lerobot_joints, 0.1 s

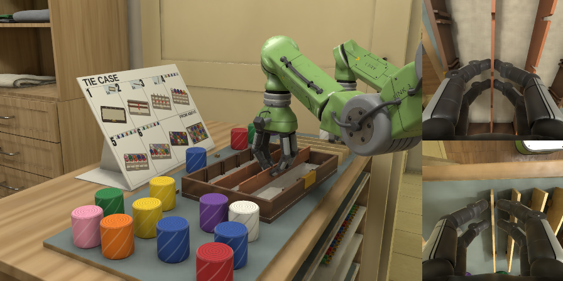R joints 39 -15 56 66 129 136 0, 391 -446 50, 1 1 -100, 1 100 1, 12, tips 18 -14 146, 18 14 146, -18 14 147, -18 -14 147. L joints -36 10 29 73 122 145 -29, 456 -73 66, 1 0 -100, 99 -12 1, 0, tips 18 6 146, 18 -7 146, -18 -7 146, -18 6 145. Torso joints 806. Base. Camera 129 771 386, 49 -83 -27, -86 -51 0
{"right_j1.pos": 39.0, "right_j2.pos": -15.1, "right_j3.pos": 56.0, "right_j4.pos": 66.4, "right_j5.pos": 129.1, "right_j6.pos": 136.4, "right_j7.pos": 0.4, "right_grip.pos": 10, "right_thumb_x.pos": 18.5, "right_thumb_y.pos": -13.9, "right_thumb_z.pos": 146.4, "right_index_x.pos": 18.4, "right_index_y.pos": 14.3, "right_index_z.pos": 146.3, "right_middle_x.pos": -18.4, "right_middle_y.pos": 14.4, "right_middle_z.pos": 146.7, "right_ring_x.pos": -18.4, "right_ring_y.pos": -14.0, "right_ring_z.pos": 146.6, "left_j1.pos": -36.0, "left_j2.pos": 10.0, "left_j3.pos": 29.1, "left_j4.pos": 72.7, "left_j5.pos": 121.5, "left_j6.pos": 145.2, "left_j7.pos": -28.9, "left_grip.pos": 0, "left_thumb_x.pos": 18.5, "left_thumb_y.pos": 5.9, "left_thumb_z.pos": 145.6, "left_index_x.pos": 18.4, "left_index_y.pos": -7.2, "left_index_z.pos": 146.1, "left_middle_x.pos": -18.4, "left_middle_y.pos": -6.9, "left_middle_z.pos": 145.6, "left_ring_x.pos": -18.4, "left_ring_y.pos": 6.3, "left_ring_z.pos": 145.4, "t1.pos": 805.8, "forward.pos": 0.0, "left.pos": 0.0, "turn_left.pos": 0.0}

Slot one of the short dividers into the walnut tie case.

{"right_j1.pos": 38.9, "right_j2.pos": -15.2, "right_j3.pos": 56.0, "right_j4.pos": 66.4, "right_j5.pos": 129.0, "right_j6.pos": 136.5, "right_j7.pos": 0.4, "right_grip.pos": 10, "right_thumb_x.pos": 18.5, "right_thumb_y.pos": -13.4, "right_thumb_z.pos": 145.9, "right_index_x.pos": 18.4, "right_index_y.pos": 14.1, "right_index_z.pos": 146.6, "right_middle_x.pos": -18.4, "right_middle_y.pos": 13.7, "right_middle_z.pos": 146.9, "right_ring_x.pos": -18.4, "right_ring_y.pos": -13.4, "right_ring_z.pos": 146.2, "left_j1.pos": -35.9, "left_j2.pos": 10.2, "left_j3.pos": 26.8, "left_j4.pos": 73.7, "left_j5.pos": 124.2, "left_j6.pos": 142.0, "left_j7.pos": -26.6, "left_grip.pos": 0, "left_thumb_x.pos": 18.4, "left_thumb_y.pos": -21.4, "left_thumb_z.pos": 127.5, "left_index_x.pos": 18.4, "left_index_y.pos": 32.0, "left_index_z.pos": 116.9, "left_middle_x.pos": -18.4, "left_middle_y.pos": 30.9, "left_middle_z.pos": 118.2, "left_ring_x.pos": -18.4, "left_ring_y.pos": -31.1, "left_ring_z.pos": 118.2, "t1.pos": 805.9, "forward.pos": 0.2, "left.pos": 0.0, "turn_left.pos": 0.0}
